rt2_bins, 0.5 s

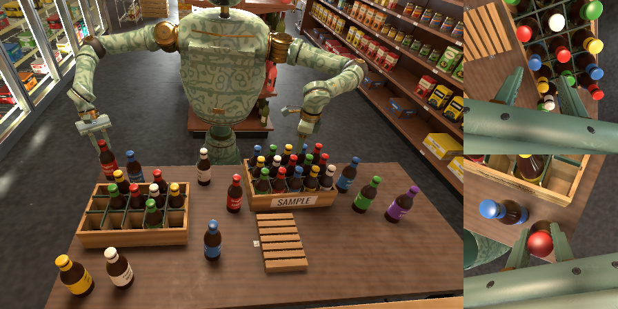R 435 -422 221, 29 27 -92, 68 -73 0, 30. L 402 340 312, 0 0 -100, -95 30 0, 52. Base. Camera 1156 114 898, -75 -3 -66, -9 99 6

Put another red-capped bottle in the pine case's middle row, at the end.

0 162 136 205 128 128 128 210 128 128 128 128 128 128 135 128 128 128
